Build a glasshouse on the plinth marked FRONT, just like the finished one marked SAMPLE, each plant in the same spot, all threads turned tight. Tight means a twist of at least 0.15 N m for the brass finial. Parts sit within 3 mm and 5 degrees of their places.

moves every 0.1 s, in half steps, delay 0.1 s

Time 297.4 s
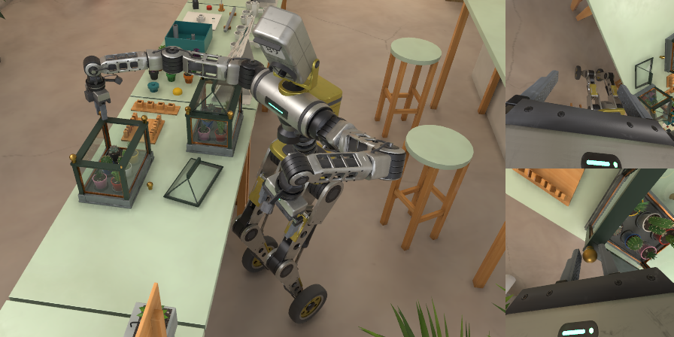C542 R365783644499600500561500421033e436729661 L521738469485597521443474578110e593704488

R500502500501396498500
R500500500500394500500
R500498500500394500500
R500500500500394500500
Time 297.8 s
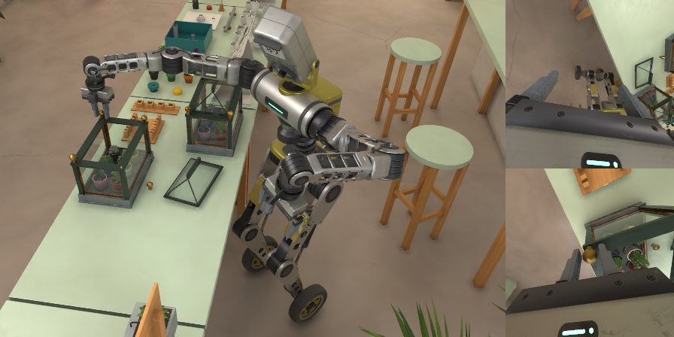C542 R365783644500600500598500481033e436729660 L521738469485597521443474578110e593704488

R500500500500394500500
R500500500500394500500
R500500500500394500500
R500500500500394500500
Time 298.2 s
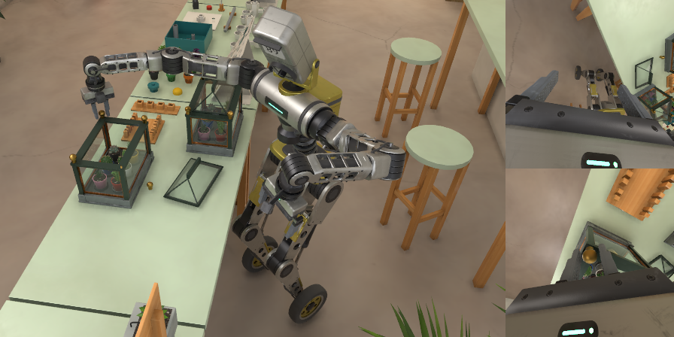C542 R366783644500600500582500557033e436729660 L521738469485597521443474578110e593704488

R500500500500396500500
R500500500500396500500
R500500500500394500500
R500500500500394500500
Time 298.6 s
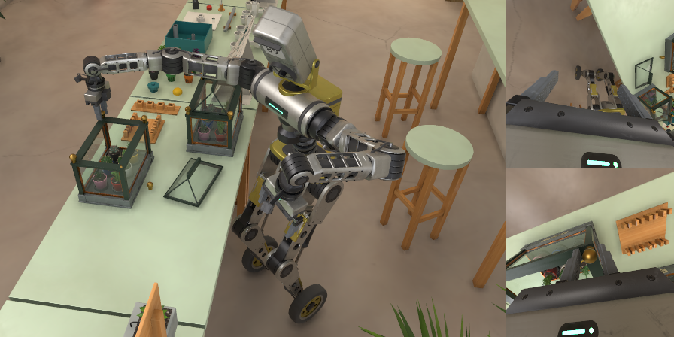C542 R366783644500600500517500599033e436729660 L521738469485597521443474578110e593704488

R500500500500394500500
R500500500500394500500
R500500500500396500500
R500500500500396500500
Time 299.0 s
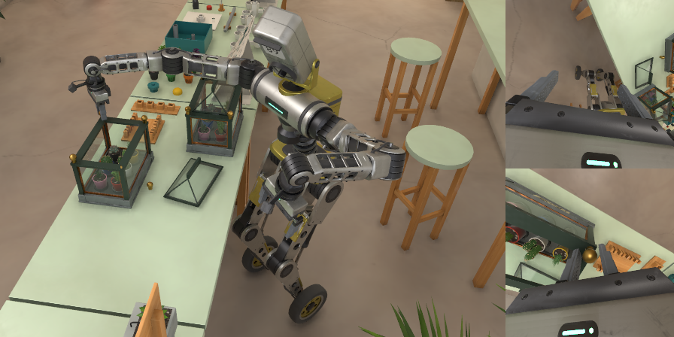C542 R366783644500600500440500580033e436730660 L521738469485597521443474578110e593704488

R500500500500394500500
R500500500500394500500
R500500500500394500500
R499500502500396500500
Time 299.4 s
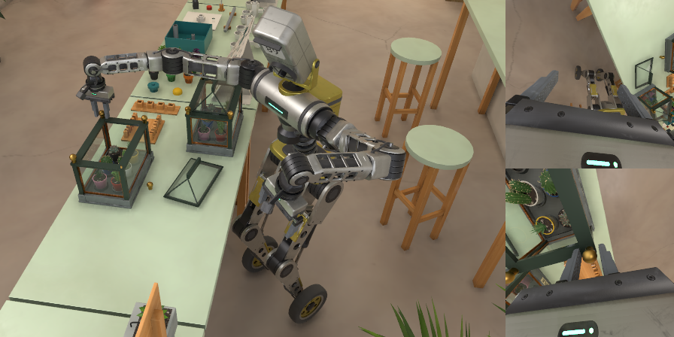C542 R366783644500600500401500514033e436730661 L521738469485597521443474578110e593704488

R499500502500396500500
R500500500500394500500
R500500500500394500500
R500500500502394501500
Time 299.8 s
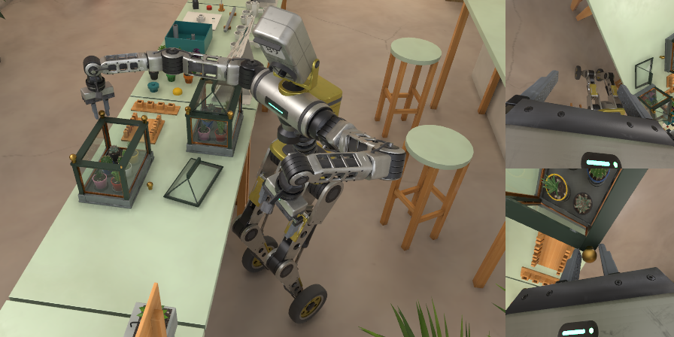C542 R365783644500600500421499439033e436730661 L521738469485597521443474578110e593704488

R500500500502394501500
R500500500501402498500
R500500500501440498500
R501500498500478500500
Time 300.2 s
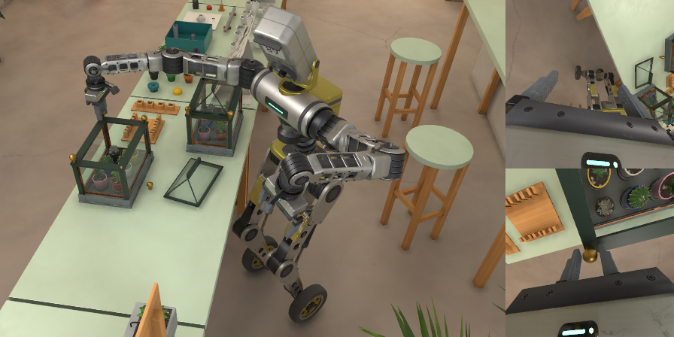C542 R365783645500600500487500401033e436730661 L521738470485597521443474578110e593704488

hold
R500500500500502500482
hold
R500500500500500500500
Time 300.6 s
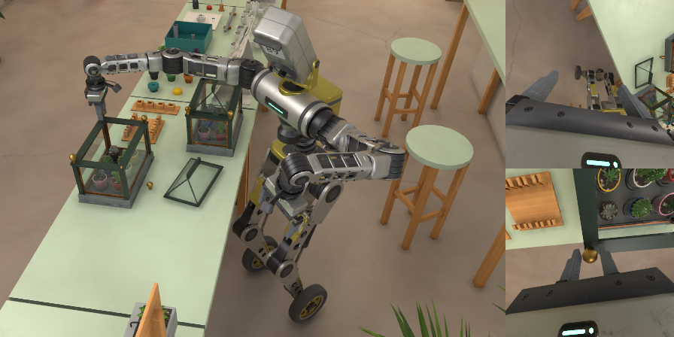C542 R366783644500600500496500400031e436730661 L521738470485597521443474578110e593704488

hold
hold
R500500500500500500491
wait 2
R500500500500544500500
R500500500500590500500e503492499
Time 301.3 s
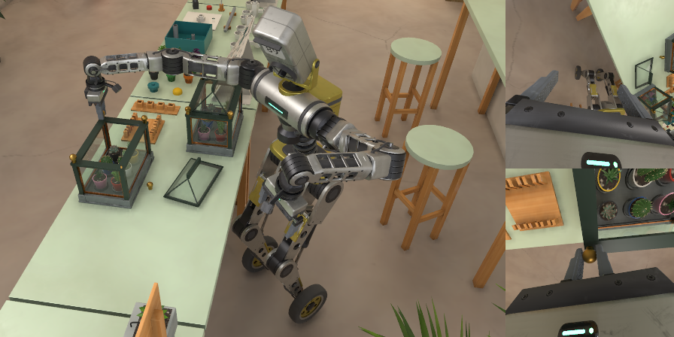C542 R366783644500600500492500400023e436730661 L521738469485597521443474578110e593704488

R500500500500604500500
R500500500500604500500
R500500500500606500500
R500500500500606500500
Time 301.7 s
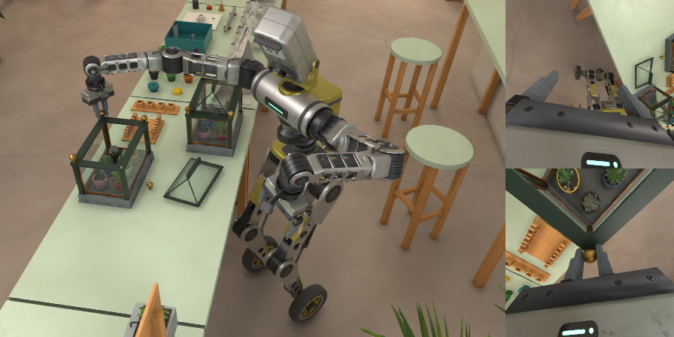C542 R366783644500600500424500435023e436729660 L521738469485597521443474578110e593704488

R500500500500606500500
R500500500500606500500
R500500500502606501500
R500500500502606501500
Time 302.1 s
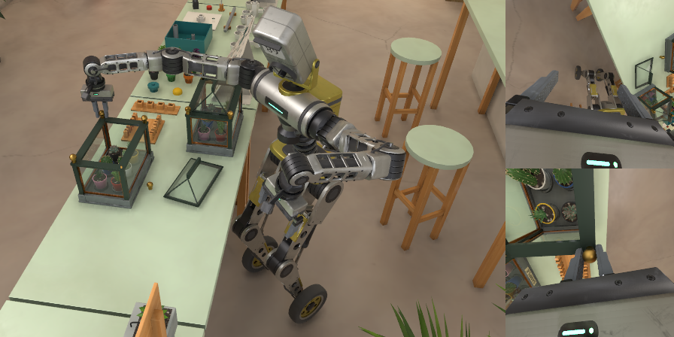C542 R366783644500600500400500509023e436729660 L521738469485597521443474578110e593704488

R498500499499604502500
R498500499499604502500
R498500499499606502500
R500500500502606501500
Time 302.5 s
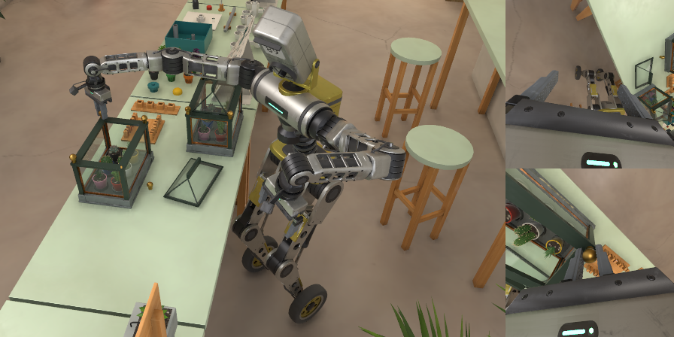C542 R366783644500600500437500578023e436730660 L521738470485597521443474578110e593704488

R500500500502606501500
R500500500502606501500
R500500500500606500500
R500500500500606500500
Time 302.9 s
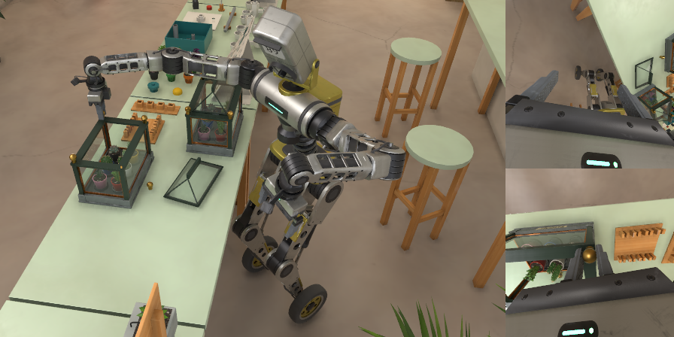C542 R366783644500600500512500599023e436730661 L521738470485597521443474578110e593704488

R500500500500606500500
R500500500500604500500
R500500500500604500500
R500500500500606500500e497490496
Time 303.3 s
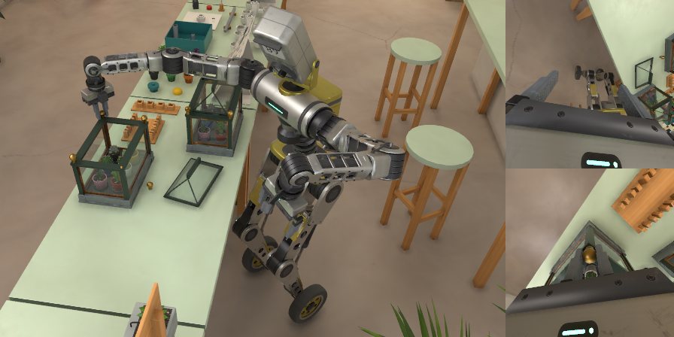C542 R366783644500600500579500561023e436730661 L521738469485597521443474578110e593704488

R500500500500606500500
R500500500500606500500
R500500500500606500500
R500498500500606500500
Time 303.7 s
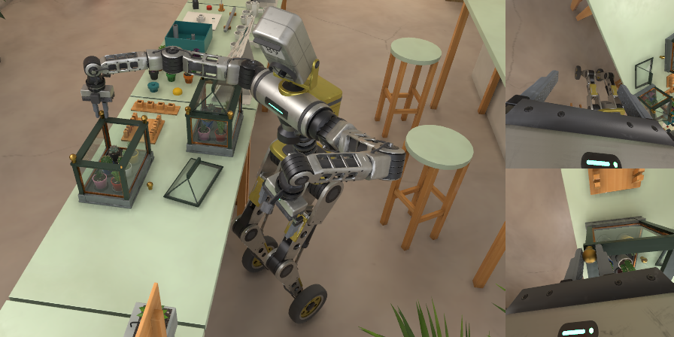C542 R366783644500600500599500486023e436729661 L521738469485597521443474578110e592704488

R500498500500606500500
R500498500500598500500
R500498500500560500500
R500498500500522500510
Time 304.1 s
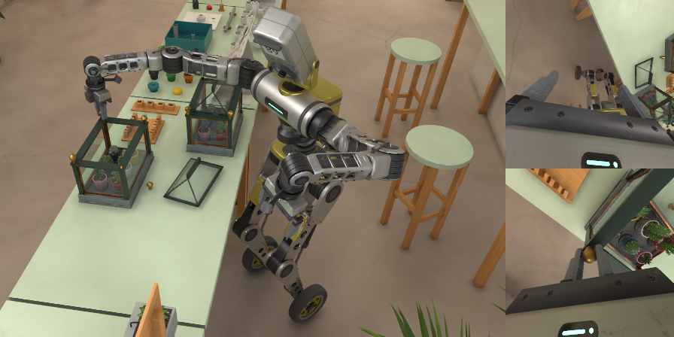C542 R366783644500600500564500423023e436729661 L521738469485597521443474578110e592704488

hold
hold
hold
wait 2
R500500500500456500500
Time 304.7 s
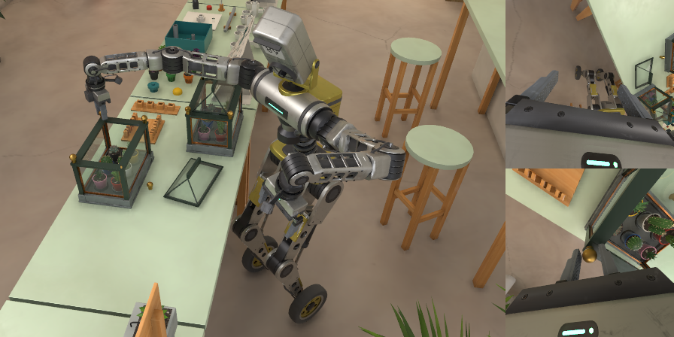C542 R366783644500600500561500421033e436729661 L521738469485597521443474578110e592704488

R500502500500410500500
R500502500500396500500
R500500500500396500500
R500500500500394500500
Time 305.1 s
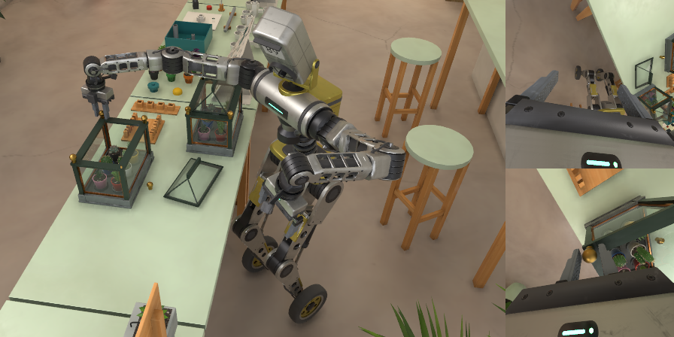C542 R366783644500600500596500471033e436729661 L521738469485597521443474578110e592704488

R499500502502394501500
R499500502502394501500
R500500500500394500500
R500500500500394500500
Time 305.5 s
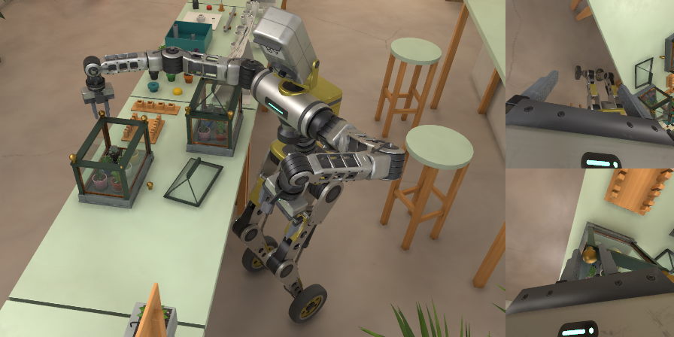C542 R366783644500600500587500549033e436729661 L521738469485597521443474578110e592704488

R500498500500396500500
R500500500500396500500
R500500500500394500500
R500500500500394500500
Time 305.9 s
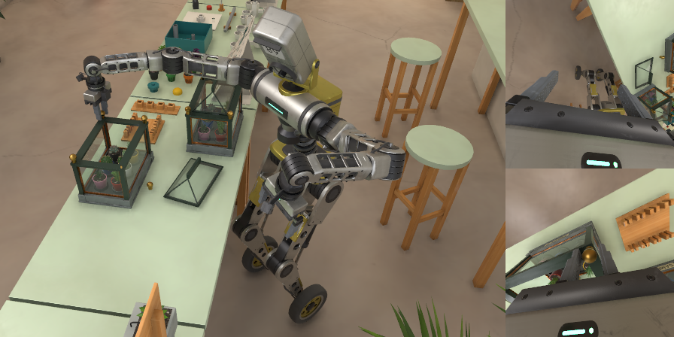C542 R366783644500600500526500596033e436729661 L521738469485597521443474578110e592704488

R500500500500394500500
R500500500502394501500
R500500500502396501500
R500500500500396500500
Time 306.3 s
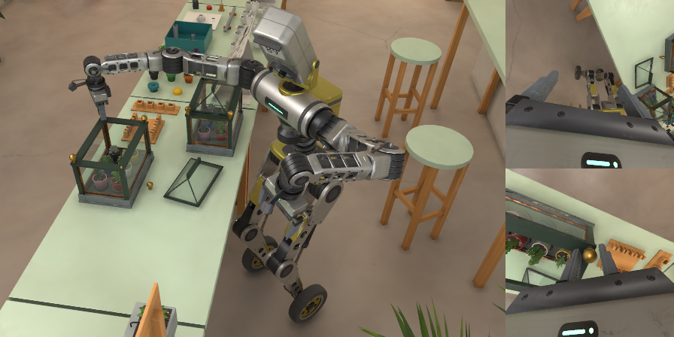C542 R366783644499600500449499586033e436730661 L521738469485597521443474578110e592704488

R500500500501394498500
R500500500501394498500
R500500500500394500500
R500500500500394500500
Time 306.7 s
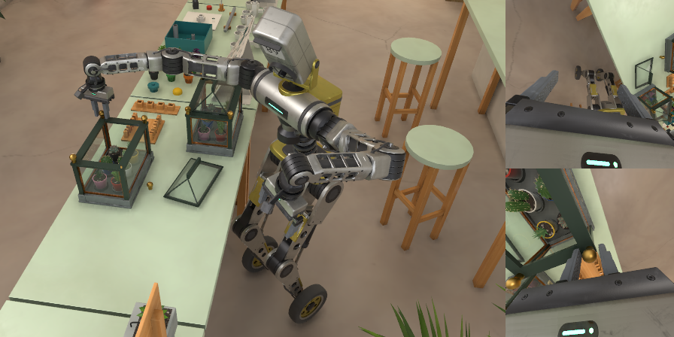C542 R366783644500600500403500524033e436730660 L521738469485597521443474578110e592704488

R500500500500394500500
R500500500500396500500
R500500500500396500500
R500500500501394498500
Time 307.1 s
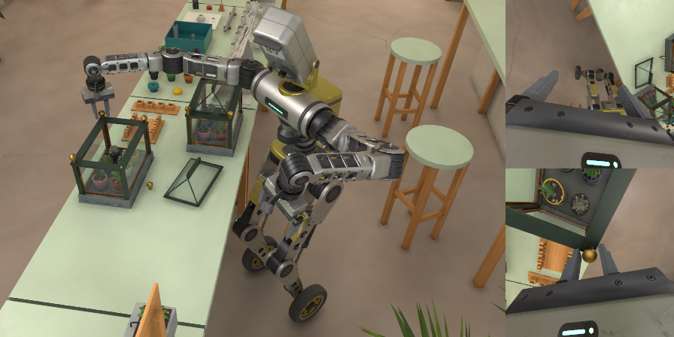C542 R365783644499600500415499447033e436730661 L521738469485597521443474578110e592704488

R500500500501394498500
R500500500500394500500
R500500500500402500500
R500500500500440500500
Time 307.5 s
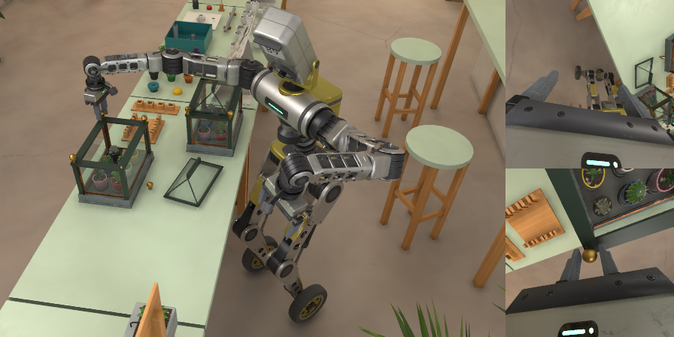C542 R366783644500600500479500402033e436730660 L521738469485597521443474578110e592704488

R500500500500478500500
R500500500
R500500500500502500482
hold
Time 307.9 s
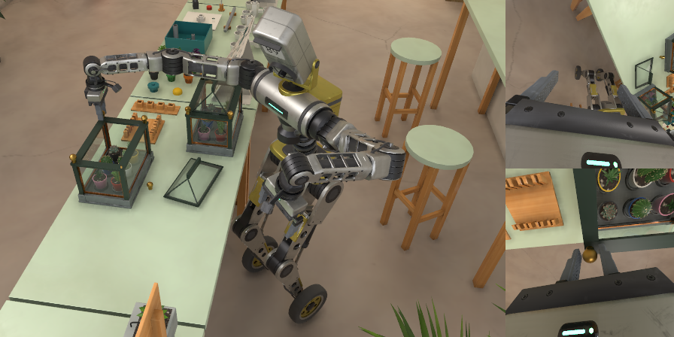C542 R366783644500600500497500400032e436730661 L521738469485597521443474578110e592704488

R500500500500500500500
hold
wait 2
R500500500500546500500e502494501
R500500500500592500500
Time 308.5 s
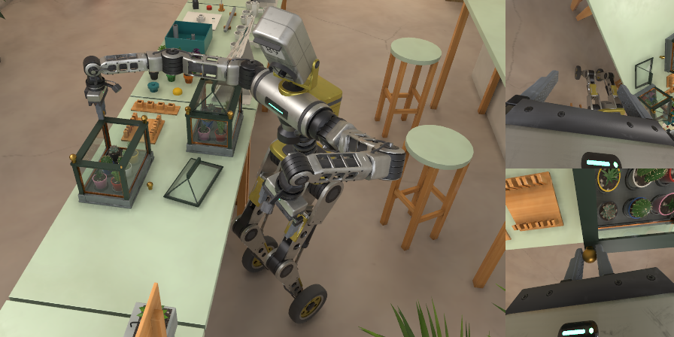C542 R366783644500600500492500400023e436730661 L521738469485597521443474578110e592704488

R500500500500608500500
R500500500500610500500
R500500500500610500500
R500500500500610500500
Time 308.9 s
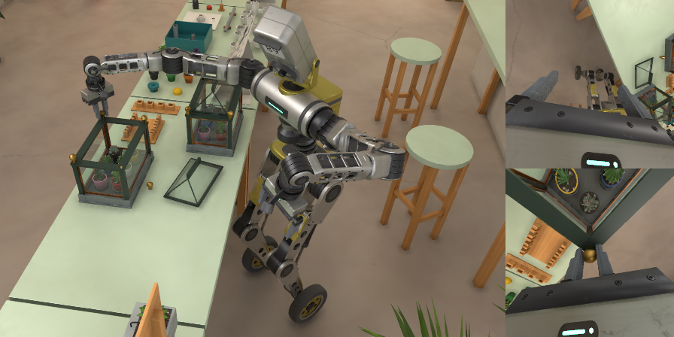C542 R366783644500600500422500437023e436730660 L521738470485597521443474578110e593704488

R500500500502610501500
R500500500502610501500
R500500500500610500500
R498500499499610502500
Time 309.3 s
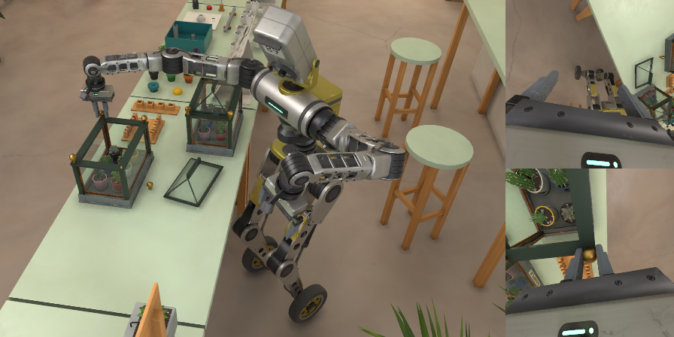C542 R366783645500600500401500515023e436730660 L521738469485597521443474578110e593704488

R498500499499608502500
R498500499499608502500
R500500500502610501500
R500500500502610501500e500492500
